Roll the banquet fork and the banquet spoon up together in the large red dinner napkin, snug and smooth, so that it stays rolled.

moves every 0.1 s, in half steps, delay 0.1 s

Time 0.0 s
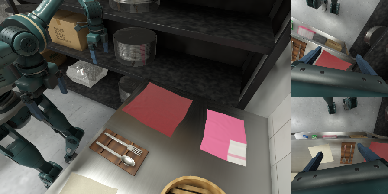C544 R425602344499600500525501597110e383558282 L447607431500600500526500597110e403538491

hold
R500496500 L500496500
R500482500e500482500 L500482500e500482500
R500466500e500464500 L500466500e500464500
R500454500e500456500 L500454500e500456500
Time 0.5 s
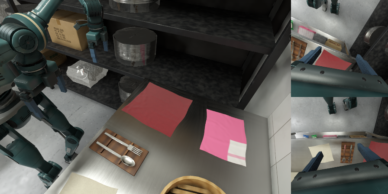C544 R425598344499600500525501597110e383557282 L447604431500600500526500597110e403537491

R500450500e499454502 L500450500e498456499
R500452500e499458502 L500452500e498458499
R500460500e500462500 L500460500e500460500
R500462500e500460500 L500462500e500460500
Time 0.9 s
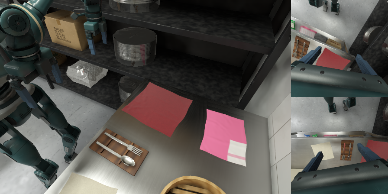C544 R425588343499600500525501597110e383547282 L447593431500600500526500597110e403527491

R500464500e500460500 L500464500e500462500
R500472500e501466498 L500472500e502464501
R500486500e501478498 L500486500e504476501
Re501494498
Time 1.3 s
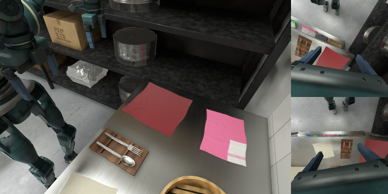C544 R425581344499600500525501597110e383539282 L447586431500600500526500597110e403519491

hold
R500498500
hold
hold
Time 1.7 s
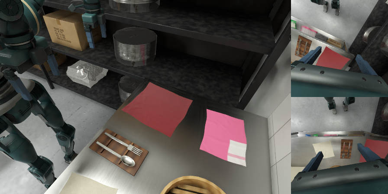C544 R425581344499600500525501597110e383538282 L447587431500600500526500597110e403518491

L501498503
L501498507500496500500
L505498515499492497500
L507498524499488497500
L511496532499484497500e481502516
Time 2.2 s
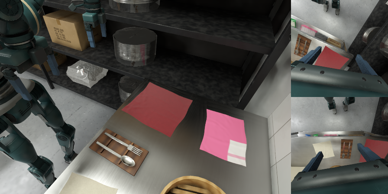C544 R425581343499600500525501597110e383538282 L447586432501600500523500597110e402518493

L512496539497478497500e476500518
L511496548497474497500e473506526
L511498554497472497500e470512531
L511502558495468496500e468516532
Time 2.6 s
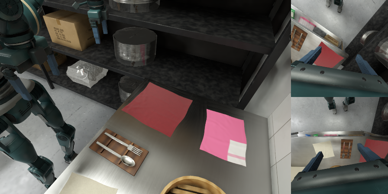C544 R425581343499600500525500597110e383538282 L449586440503600498510502600110e397519497

L509504564493466495500e464520535
L506508565493464497500e464526537
L503516564492462499500e466532538
L501522563489460500500e466538538
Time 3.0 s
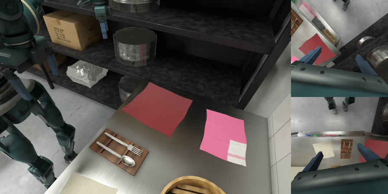C544 R425581344499600500525500597110e383538282 L452586455507600494482507598110e390524505

L499528558487460501500e466544536
L497538551485462505500
L495546541484464507500
L493552529484464507500e481562527
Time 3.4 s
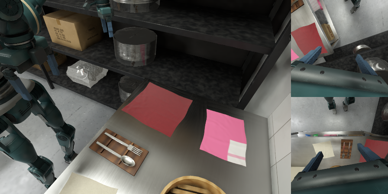C544 R425581344499600500525500597110e383538282 L452591466509599488456515589110e382534514

L494558515484466509500e489568523
L496562500484470513500e500570517
L499564487484474513500e509568510
L500564472484478513500e515568506
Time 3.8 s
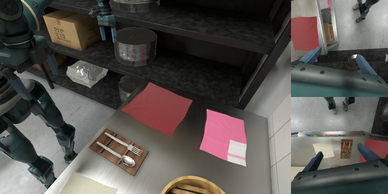C544 R425581344499600500525500597110e383538282 L450605471506597475431522569110e380549519

L504562458483480515500e526566500
L506558447485482516500e533564494
L505556438488484515500e539560488
L508550432492488514500e546548482
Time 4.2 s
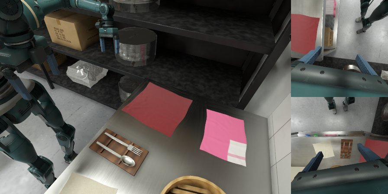C544 R425581344499600500525501597110e383538282 L451619463500593464419521554110e385564519

L509542428495492513500e553534476
L509538424497494514500e557526471
L506534425499496513500e556520468
L506528431504498510500e557510465
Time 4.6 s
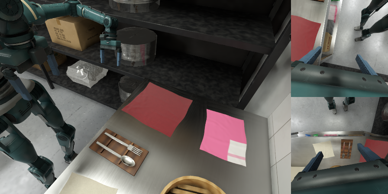C544 R425581344499600500525501597110e383538282 L453629447493591459413515547110e396572513

L505524438508500507500e555500464
L508518443511500504500e553490463
L508516452514498501500e549484464
L509512461515498500500e544480464
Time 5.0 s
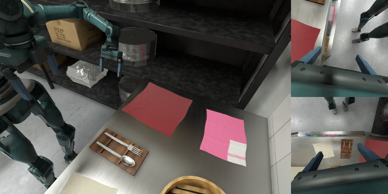C544 R425581344499600500525501597110e383538282 L454634433488593464412506547110e409573505

L510510470515500500500e543476461
L511506477518500498500e537468465
L513502484519498495500e533470466
L516500491518496492500e530468469
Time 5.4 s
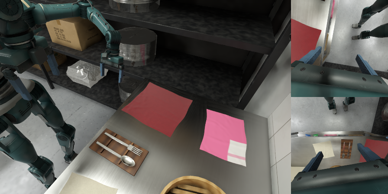C544 R425581344499600500525501597110e383538282 L456636426488596474412501547110e418567497

L517500496517496494500e523466468
L517498500516496493500e519466473
L517496505516498493500e517468474
L517494507514498493500e513472477
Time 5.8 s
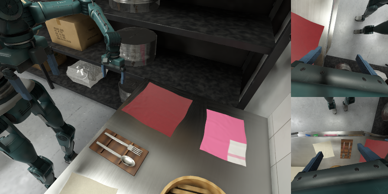C544 R425581344499600500525501597110e383538282 L460636424493599489410499544110e424560490

L515494506511496494500e509476484
L512494507509496495500e504476489
L510494506507498494500e504482489
L507496505506500496500e503490493
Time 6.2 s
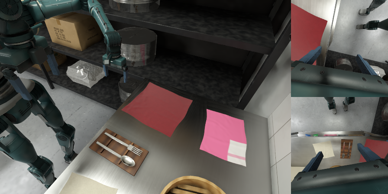C544 R425581344499600500525501597110e383538282 L463635425498600497409499542110e426554486

L504498501
L502500501
hold
hold
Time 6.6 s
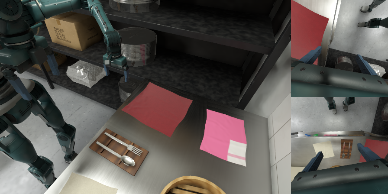C544 R425581344499600500525501597110e383538282 L464635426500600500409500542110e426553485

hold
B501501500
B503504499
B506509497
B510513495
B514517494
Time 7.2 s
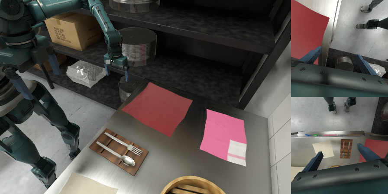C544 R426581344499600500526500597110e384538283 L466635427500600500410500543110e428553486

B516521493
B518524492
B521527491
B523530491
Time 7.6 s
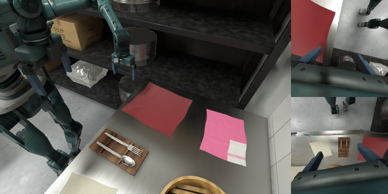C544 R434581349499600500528500596110e391538289 L475635431500600500410500545110e439553491

B525532490
B527534489
B528535488
B528536488
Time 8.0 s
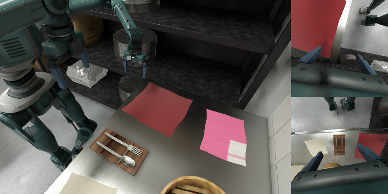C544 R445581356499600500530501595110e402538298 L489635436500600500412500547110e456553498

B529537487
B529537487
B528537488
B528536489
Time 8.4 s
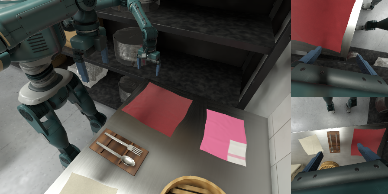C544 R460581364499600500534501594110e415538308 L507635443500600500414500550110e477553506

B527534489
B525532489
B523530490
B521528491
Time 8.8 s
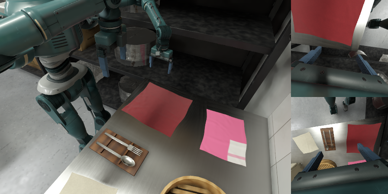C544 R477581372499600500538501593110e427538317 L526635449500600500416500554110e496553513

B519525492
B517521493
B514517494
B510513495
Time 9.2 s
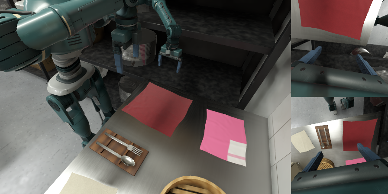C544 R487581377499600500540501592110e436538323 L539635453500600500417500556110e510553517

B507509497
B504505498
hold
hold
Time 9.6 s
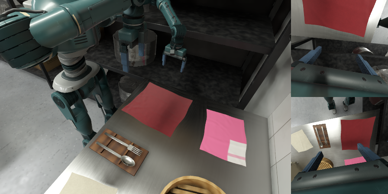C544 R491581379499600500541501591110e440538325 L544635454500600500418500557110e516553518

hold
hold
hold
hold
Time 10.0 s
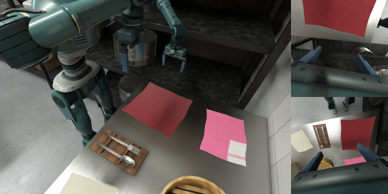C544 R491581379499600500541501591110e440538325 L544635454500600500418500557110e516553518

hold
R494512493500500500460 L498500499500500500460
R488528482500502500460 L499500497500500500460
R478550470500502500460 L501500498500500500460
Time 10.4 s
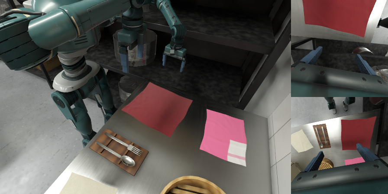C544 R490583378499600500541501591100e439538325 L543635454500600500418500557101e516553518

R471568458500502500460 L501500498500500500460
R467580453500504500460 L500500500500500500460
R464584451500504500462 L500500500500500500460
R462584450500504500500e442540466
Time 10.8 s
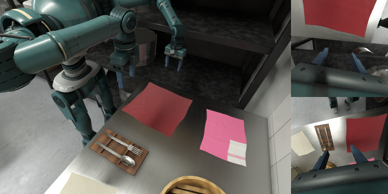C544 R484598369499600500543500590064e431546317 L544635453500600500418500557065e516553518

R462586448500504500500e442534473
R462584448e442538477
R462584450500504500500
R462586450
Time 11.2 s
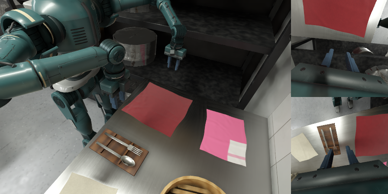C544 R475617358499600500545500589040e419555311 L544635453500600500418500557038e516553518

R462586448498504499500 L499498497
R462584448498504499500
R464582449500504500500
R465580452500504500500
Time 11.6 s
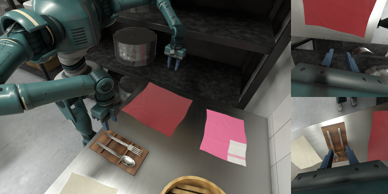C544 R467636346499600500548500588040e406564308 L543635453500600500418500557038e516553518

R468574457
R477554467498502499500e475504499
R483534478e483502500
R494516489e492500499 L500502500
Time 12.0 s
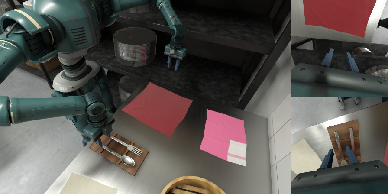C544 R461650338500600500550500587040e398568308 L543635453500600500418500557038e516553518

Re500500500
hold
hold
R514508493500500500496
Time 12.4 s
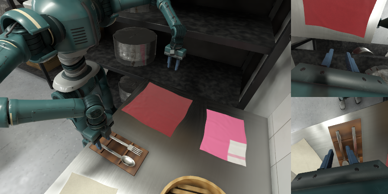C544 R460651337500600500550500587040e397568308 L543635453500600500418500557038e516553518

R530516484
R548524476
R559530472500498500500
R551534475
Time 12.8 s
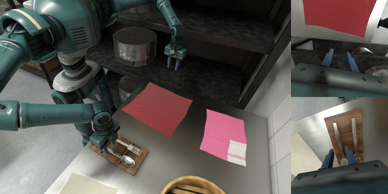C544 R468655333500600500550500587036e403569308 L543635453500600500418500557038e516553518

R535534482
R519528490
R506520496
R501512498
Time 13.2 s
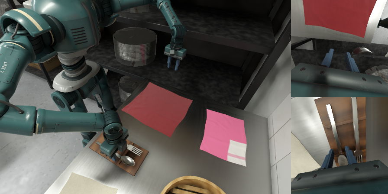C544 R475662330500600500549500587036e411573309 L543635453500600500418500557038e516553518

R500504500
hold
hold
R500500500500500500464
hold
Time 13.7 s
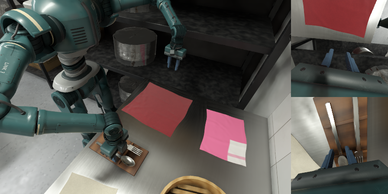C544 R475663330500600500549500587036e411573309 L543635453500600500418500557038e516553518

hold
hold
hold
hold
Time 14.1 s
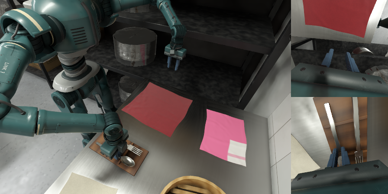C544 R475663330500600500549500587012e411573309 L543635453500600500418500557038e516553518

R500498500
R500490500
R501480503
R507478514
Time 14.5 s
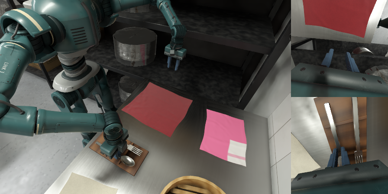C544 R475662330500600500549500587012e411573309 L543635453500600500418500557038e516553518

R514480525
R523488539
R528498548
R523508544
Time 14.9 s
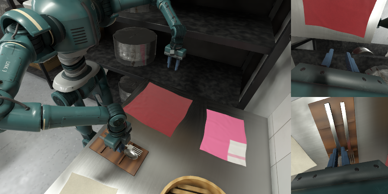C544 R479658337500600500549500587012e414572310 L543635453500600500418500557038e516553518

R518514531
R509514516
R502512505
R500508500
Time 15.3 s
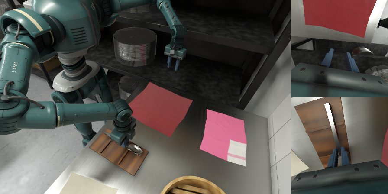C544 R482661343500600500549500587012e420574312 L543635453500600500418500557038e516553518

hold
hold
R500500500500500500514
hold
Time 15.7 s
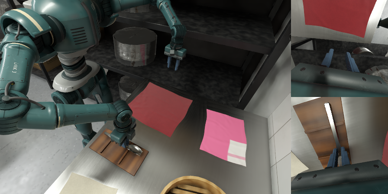C544 R482662342500600500549500587012e421575312 L543635453500600500418500557038e516553518

hold
hold
R500504500
R501510498
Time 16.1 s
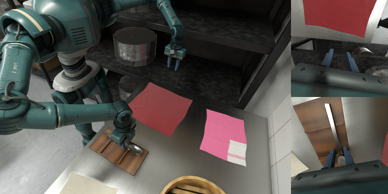C544 R482662343500600500549500587026e421575312 L543635453500600500418500557038e516553518

R500510500
R500504500
hold
hold
R500500500500500500474
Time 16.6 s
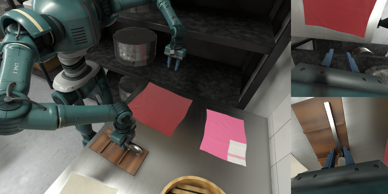C544 R482663342500600500549500587026e421575312 L543635453500600500418500557038e516553518

hold
hold
hold
hold
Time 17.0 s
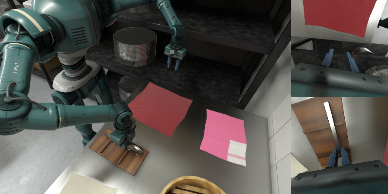C544 R482663342500600500549500587012e421575312 L543635453500600500418500557038e516553518

hold
R500494500
R500486500e501486498
R501476507501504498500
R506470517500512500500
R513472537500526500500
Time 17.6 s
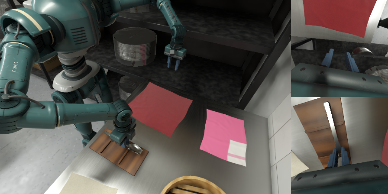C544 R482661342500600500549500587012e421573312 L543635453500600500418500557038e516553518

R521482562502542501500
R527490579502556501500
R530498594500566500500
R532502597500570500500
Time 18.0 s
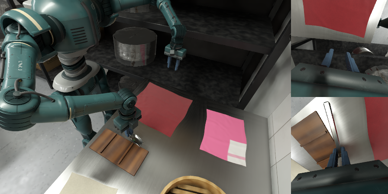C544 R486656355500600500573500568012e428574315 L543635453500600500418500557038e516553518

R534502599501570498500
R532504599501572498500
R534504599501572498500
R534502599502572501500e564520562
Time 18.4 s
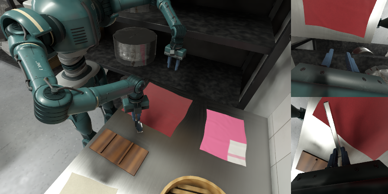C544 R493657377500600499598500521012e443579324 L543635453500600500418500557038e516553518

R532502597502572501500
R531504594501568498500
R532508588501562498500
R528516576501550498500
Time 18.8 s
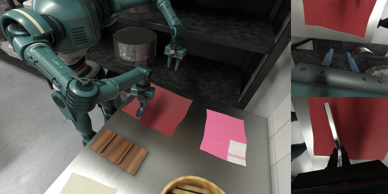C544 R499657396499600500597501474012e456585339 L543635453500600500418500557038e516553518

R523526556500532500500
R516532535500516500500
R509532514501506498500
R504526506
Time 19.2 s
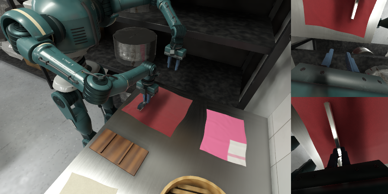C544 R505663411499600500583500444012e462590352 L543635453500600500418500557038e516553518

R500518500
R500510500
hold
hold
